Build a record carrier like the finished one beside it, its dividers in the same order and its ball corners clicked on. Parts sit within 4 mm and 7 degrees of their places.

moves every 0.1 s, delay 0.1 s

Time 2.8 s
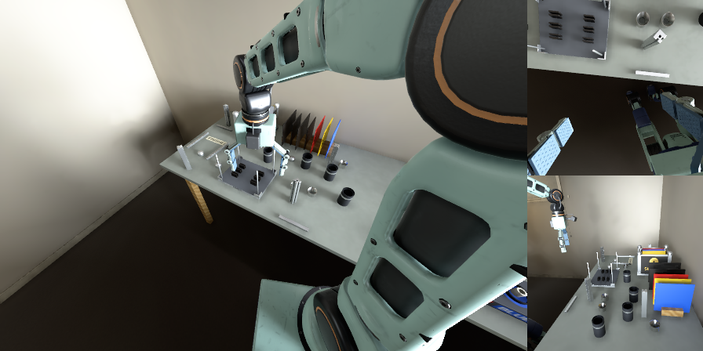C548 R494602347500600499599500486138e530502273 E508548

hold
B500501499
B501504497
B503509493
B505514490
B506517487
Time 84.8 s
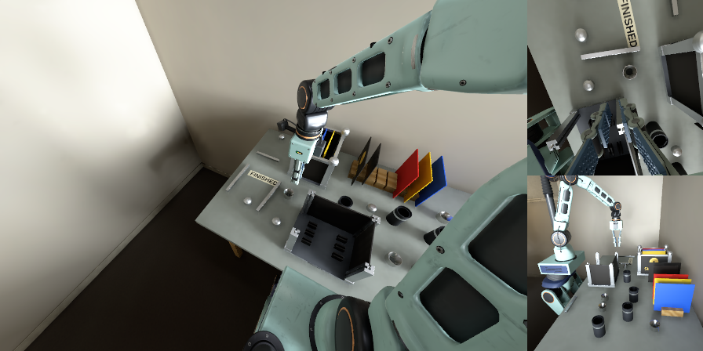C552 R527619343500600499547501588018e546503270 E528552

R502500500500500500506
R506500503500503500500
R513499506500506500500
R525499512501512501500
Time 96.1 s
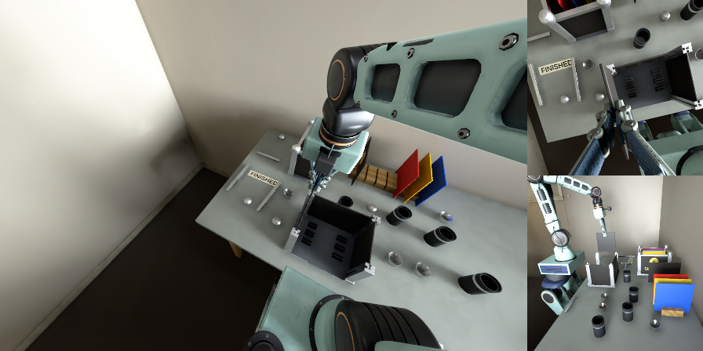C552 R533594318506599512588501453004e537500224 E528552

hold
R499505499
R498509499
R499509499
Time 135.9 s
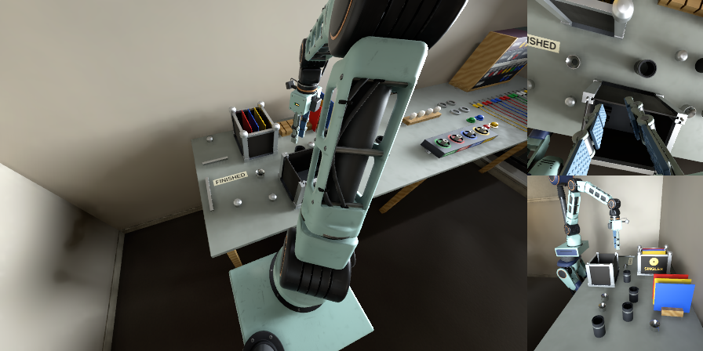C552 R523614393501600499558500582036e526509312 E480552

R442501511500481500500
R441501511500481501500
R440500512501481501500
R440500511501481501500
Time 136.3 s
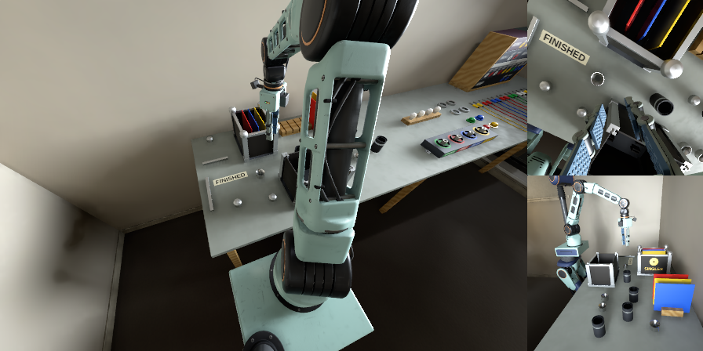C552 R501614397501600499536500593036e520513319 E480552

R441500511500482500500
R441501511500482500500
R440501512501481501500
R440501511501481501500
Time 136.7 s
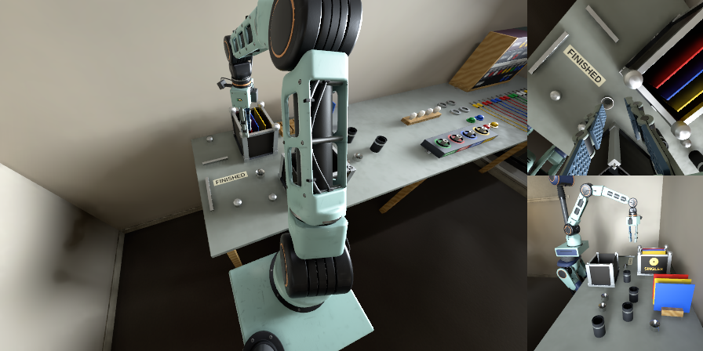C552 R475615402501600500508500600036e510520328 E480552

R442504511500482501500
R442511511500482501500
R448522510501484500500
R455534509501486500500
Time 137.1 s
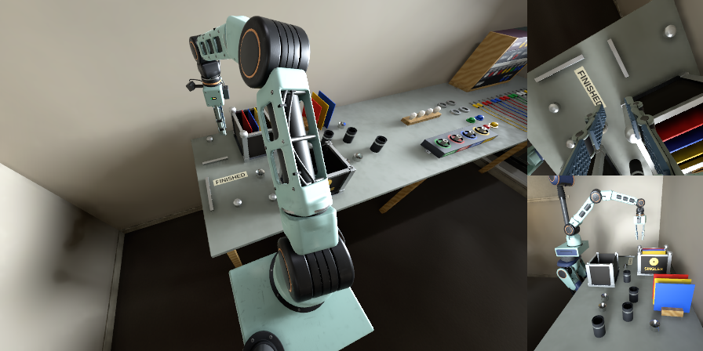C552 R447620407501600500478501597036e497533337 E480552

R466545507501489501500
R478554505501493501500
R489557503501497501500
R496557502500499501500
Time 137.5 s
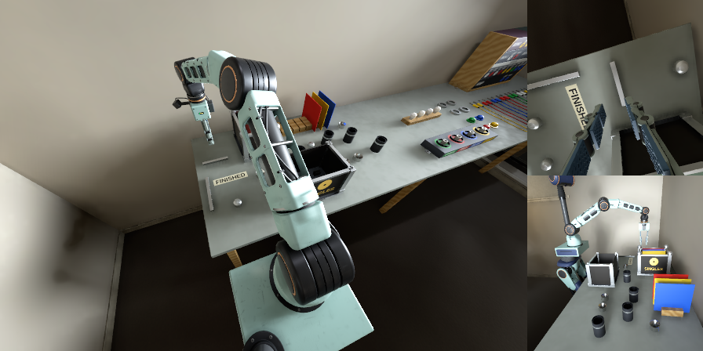C552 R436642410501600500466500594036e489547344 E480552

R500547501
R501533500
R500517500
R500507500501500500500
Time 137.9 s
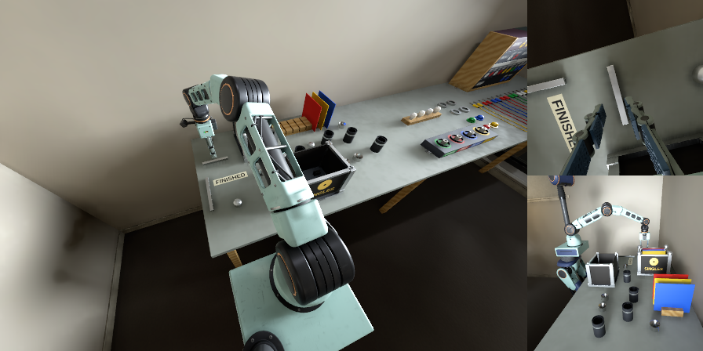C552 R436657410500600499466500594036e488554347 E480552

hold
hold
hold
R500506502
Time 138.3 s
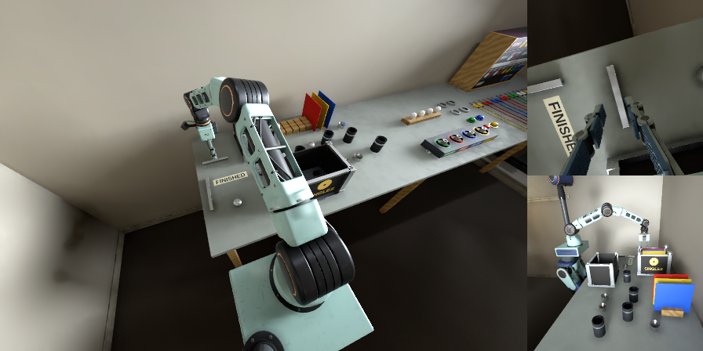C552 R436657410500600500466500594036e488553347 E480552

R499513503
R498522504
R497526504
R499522502500501500500
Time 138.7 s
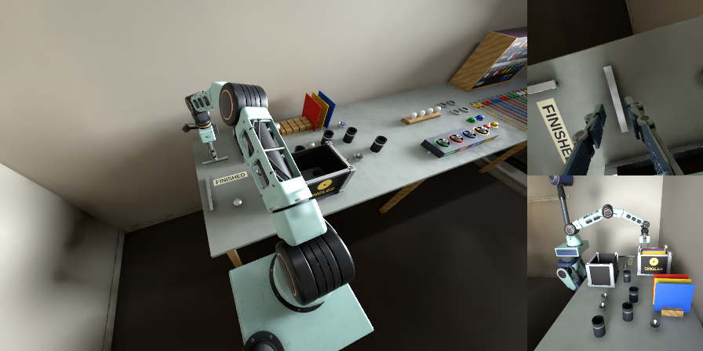C552 R436664411500600500466500594036e486560349 E480552

R500514501
R500505501
R500502500
hold
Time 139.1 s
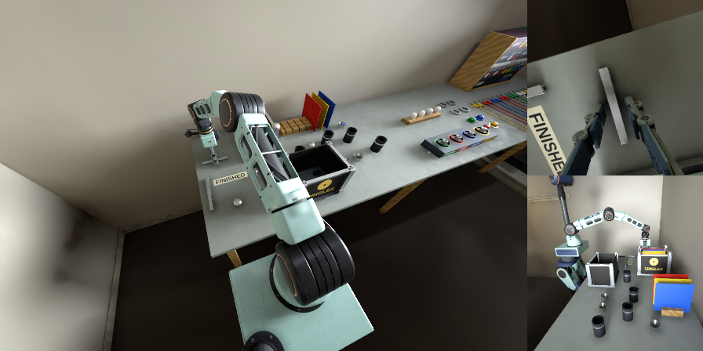C552 R435670411500600500467500594036e485562349 E480552

hold
R500500500500500500464
hold
hold
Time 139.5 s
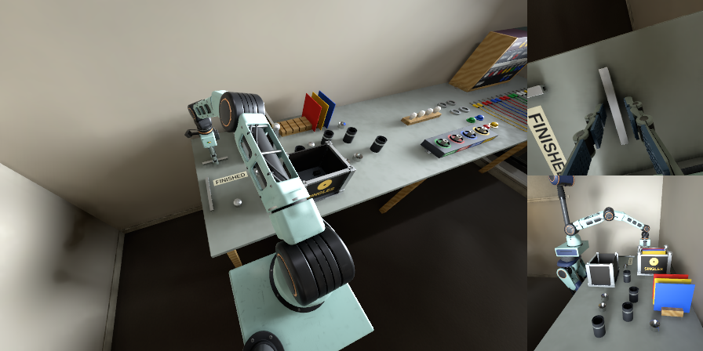C552 R435670411500600500467500594019e485562349 E480552

hold
hold
hold
R500498500
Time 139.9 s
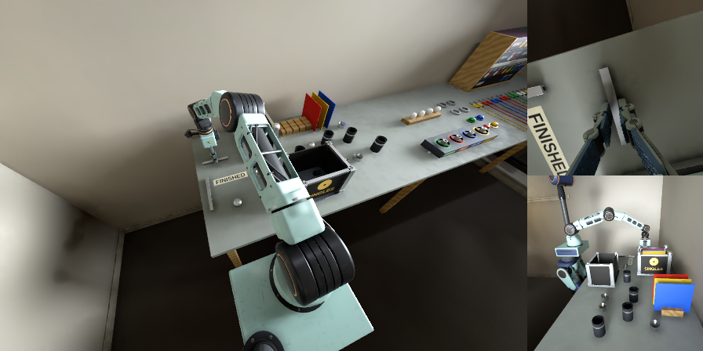C552 R435670411500600500467500594013e485562349 E480552

R500492500
R500482500
R500466500
R500451500e509477494
